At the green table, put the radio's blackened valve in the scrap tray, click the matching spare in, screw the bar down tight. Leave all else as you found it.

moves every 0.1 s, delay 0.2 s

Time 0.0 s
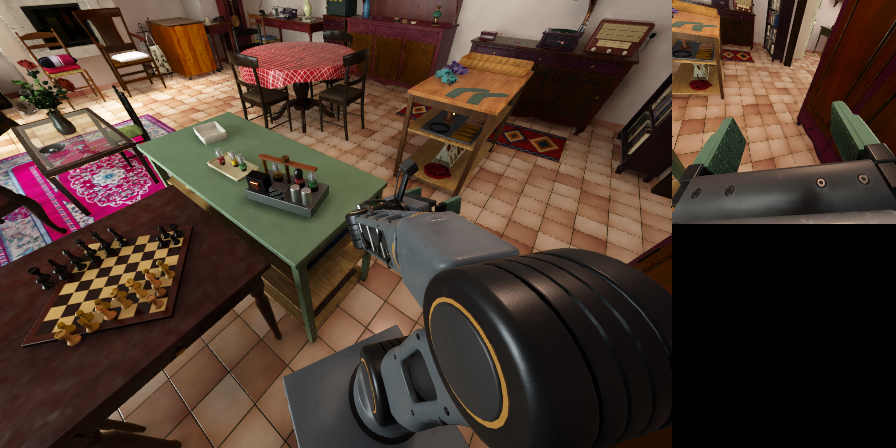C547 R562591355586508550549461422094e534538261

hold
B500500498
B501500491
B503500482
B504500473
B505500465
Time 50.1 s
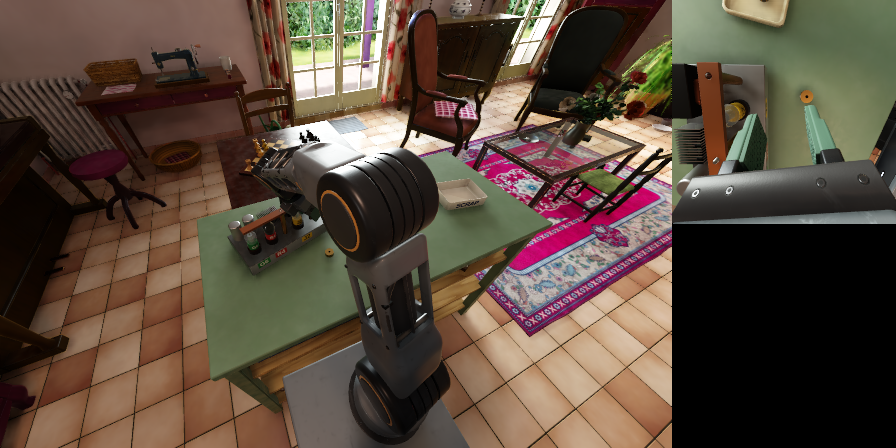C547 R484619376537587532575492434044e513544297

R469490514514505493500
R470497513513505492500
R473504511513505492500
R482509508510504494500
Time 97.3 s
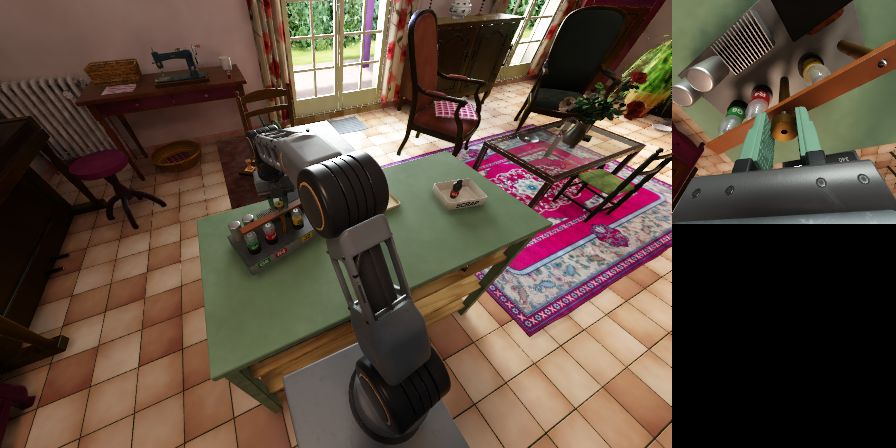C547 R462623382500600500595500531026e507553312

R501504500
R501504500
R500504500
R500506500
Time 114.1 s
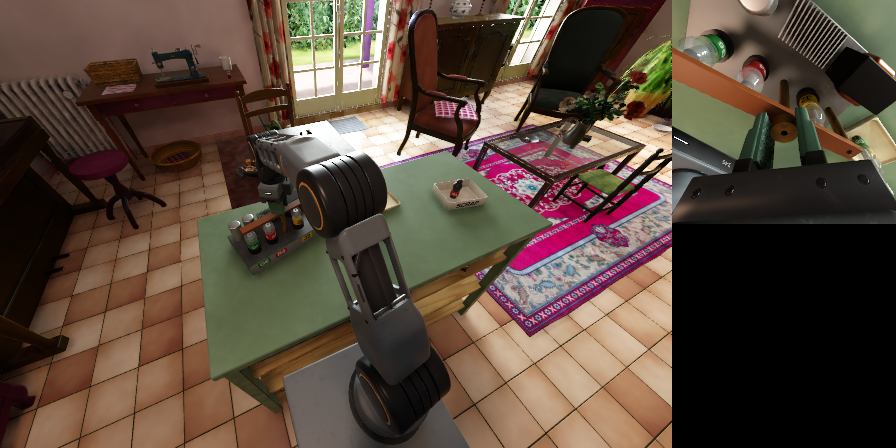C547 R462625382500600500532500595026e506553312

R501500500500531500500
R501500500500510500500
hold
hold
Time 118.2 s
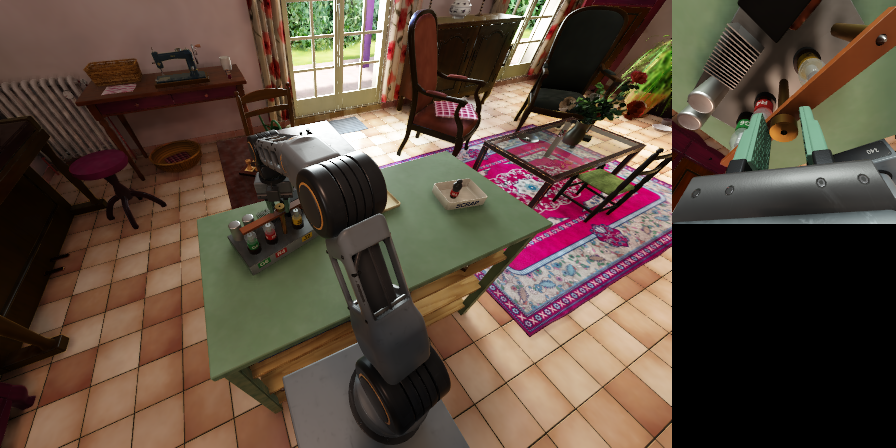C547 R462625382500600500599500486028e506554312

R500500500500554500500
R499500500501555500500
R499500501501555500490
R499500501501554500500
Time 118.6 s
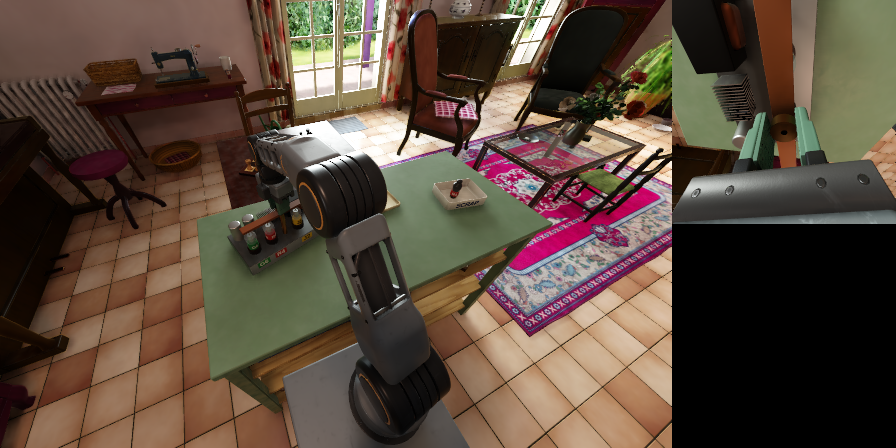C547 R463625382500600500556500417026e506554312

R499500501501554500500
R499500501501554500500
R499500501501554500500
R499500502501554500500
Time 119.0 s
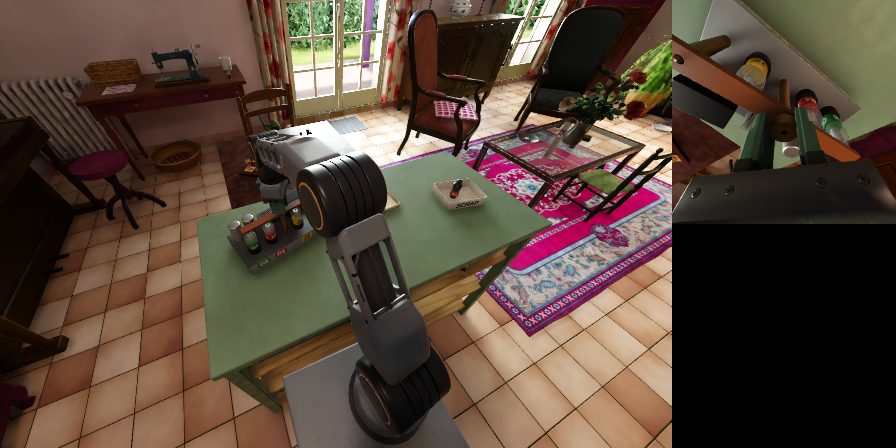C547 R463625382500600499476499403026e506554313

R499500502501554500500
R499500502501554500500
R499500502501554500500
R500500502501554500500
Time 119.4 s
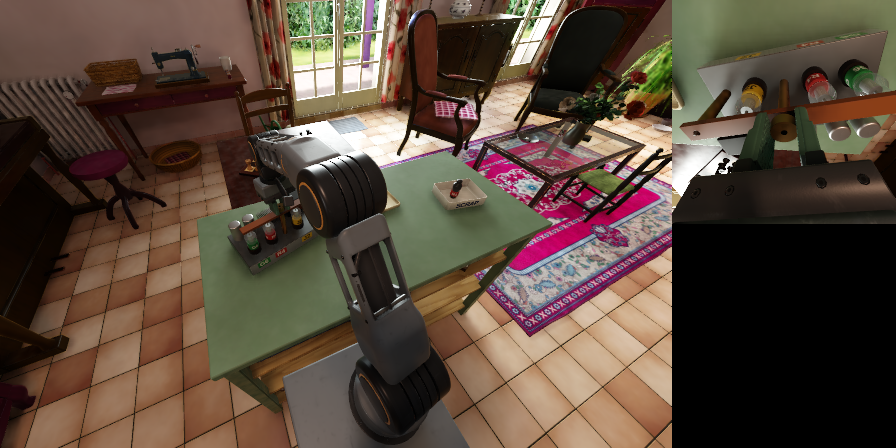C547 R462626382500600499412499452026e506554313

R500500502501554500500
R500500502501555499500
R500500502500554499500
R500500502500554500500
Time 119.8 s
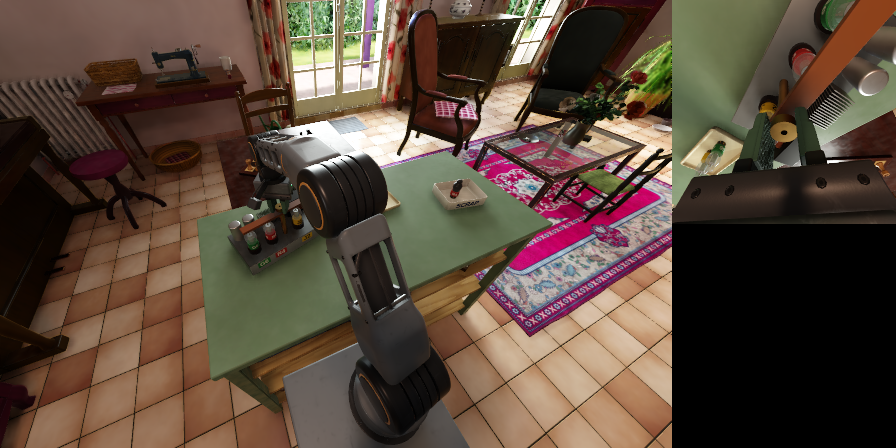C547 R462626382499600500403500523026e506553312

R500500502500554499500
R500500502500554499500
R501500502500555500500
R501500501500555500500
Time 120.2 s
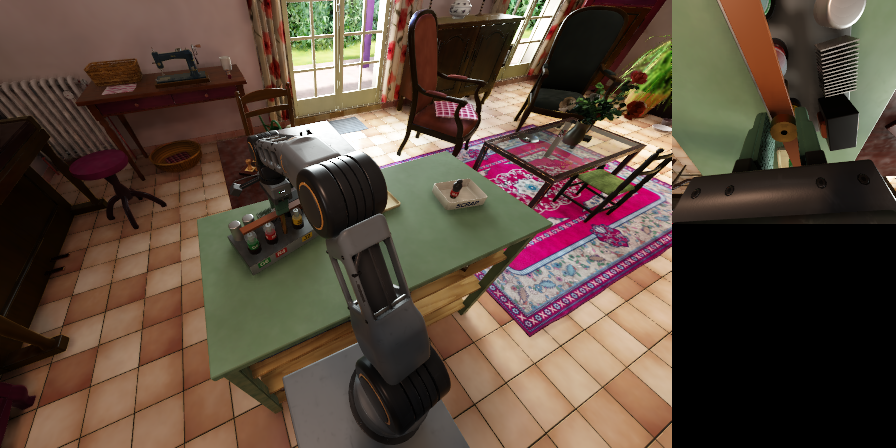C547 R462626382500600500460500592026e506554313

R500500500500479500500
hold
hold
hold
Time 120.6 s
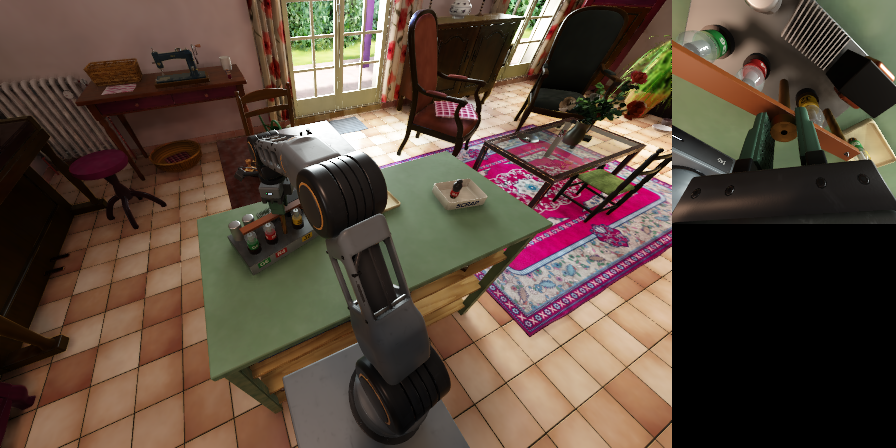C547 R462626382500600500484500599026e506554312

hold
R500500501500506500500
R500500501500514500500
R500500501500519500500
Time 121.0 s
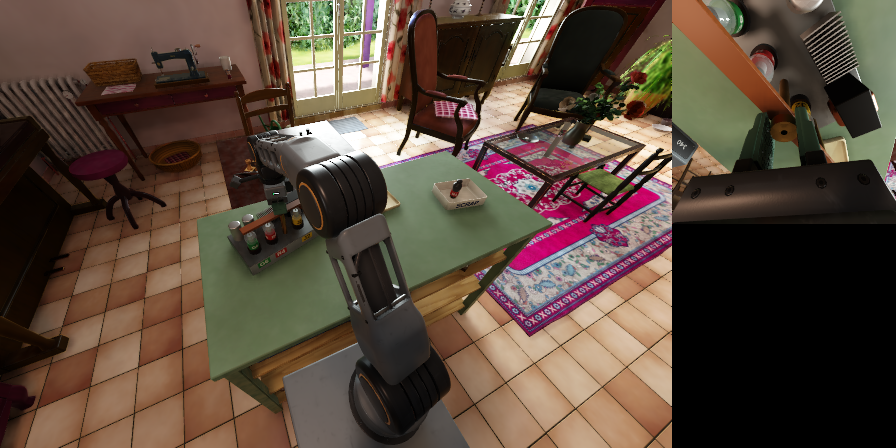C547 R462626382500600500473500596026e506554312

R500500500500521500500
R500500500500521500500
R500500500500520500500
R500500500500514500500
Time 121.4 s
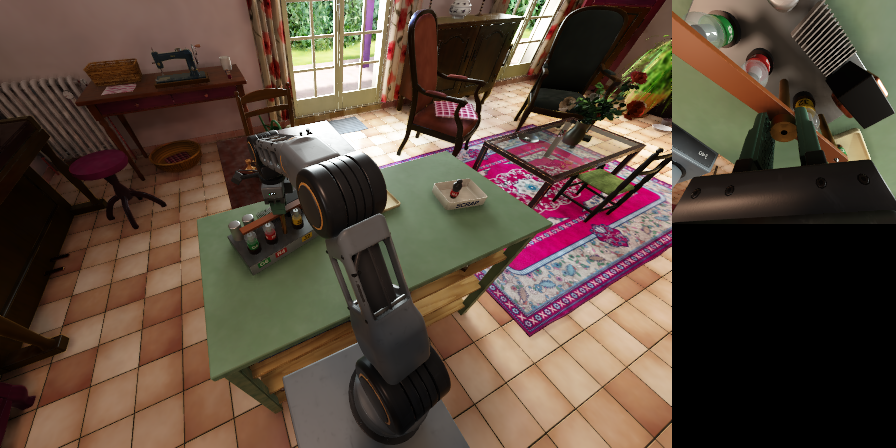C547 R462626382500600500498500600026e506554312

hold
hold
R500500500500504500520
hold
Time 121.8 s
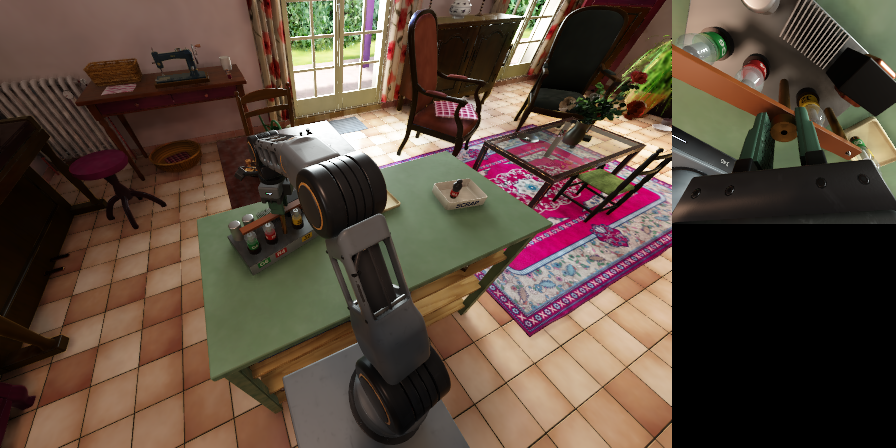C547 R462626382500600500510500600026e506554312

hold
hold
hold
hold
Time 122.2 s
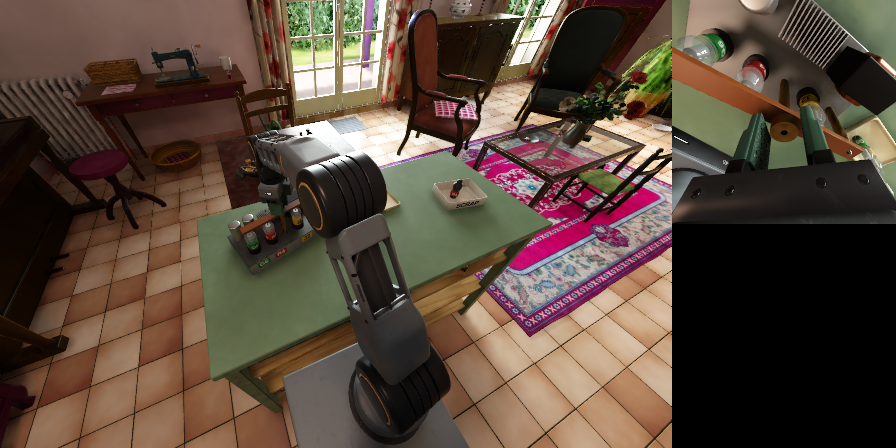C547 R462626382500600500512500599045e506554312

R500498500
R500489500
R501478499503500502500
R503468496512500508500
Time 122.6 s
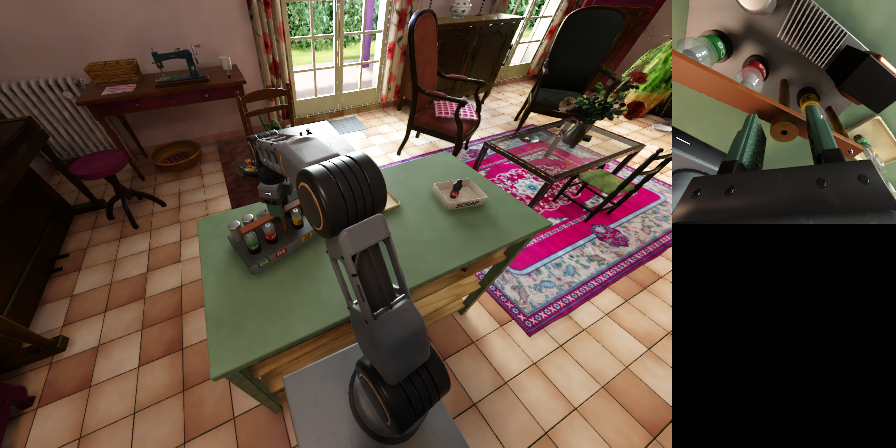C547 R462625382500600500513500599046e506553312

R505462492522500514500
R509459487528500518500
R511460483528500518500
R510467484523500515500
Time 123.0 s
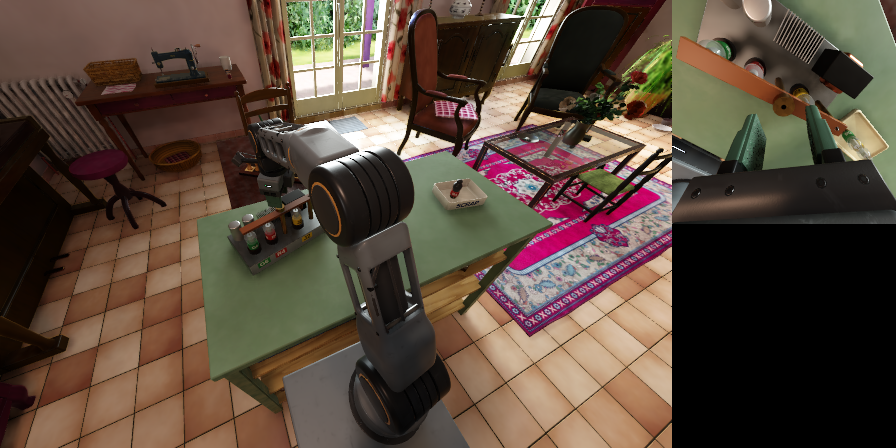C547 R464610380485596523515479597046e518542294

R507478488517500510500
R504490494508500505500
hold
R500500501500500500500
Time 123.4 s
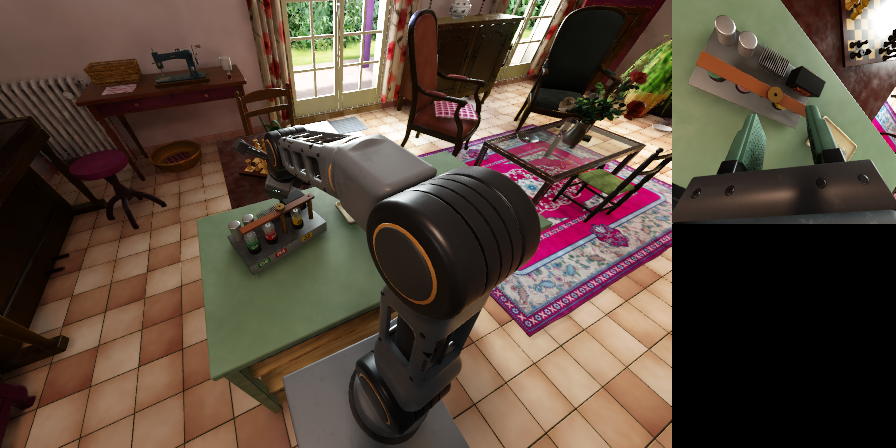C547 R467598374468580550522455586046e527538278

hold
hold
hold
hold
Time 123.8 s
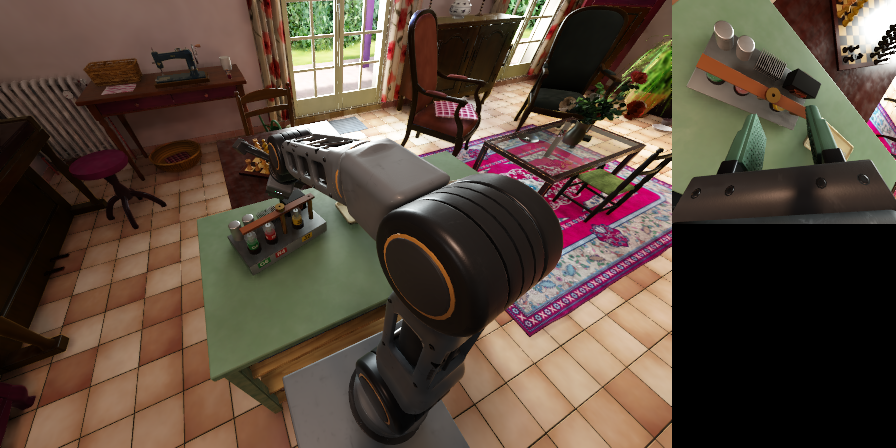C547 R468597374466579552522453586046e528538277

hold
hold
hold
hold
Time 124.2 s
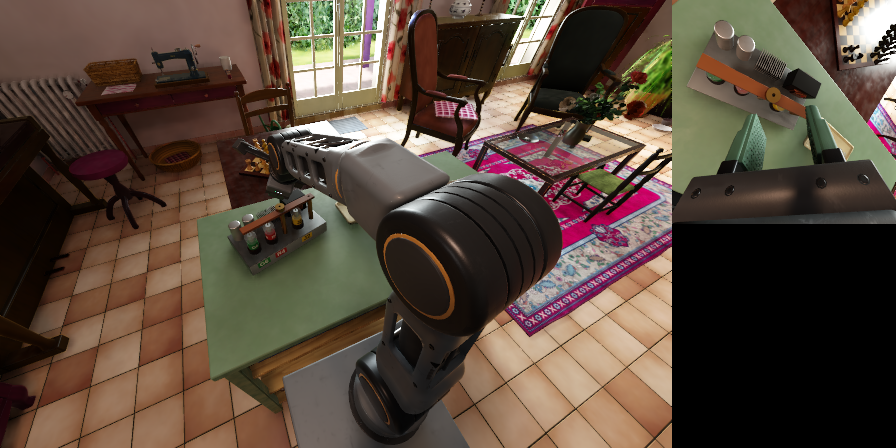C547 R468597374466579552522453586046e528538277

hold
hold
hold
hold
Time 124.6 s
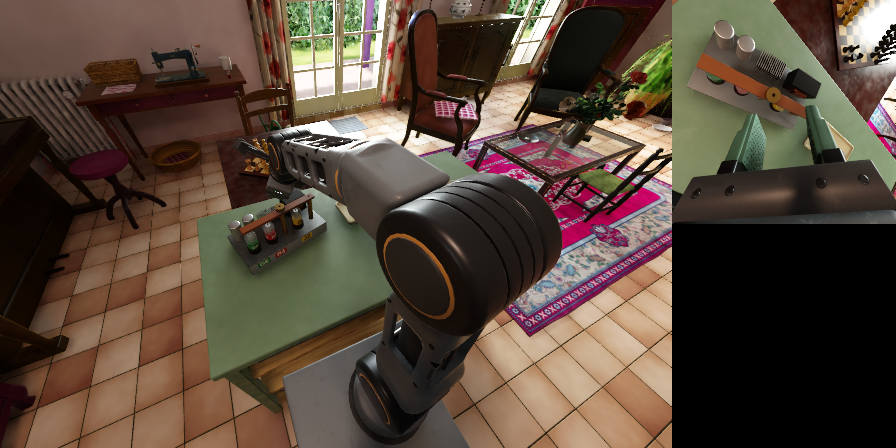C547 R468597374466579552522453586046e528538277

done
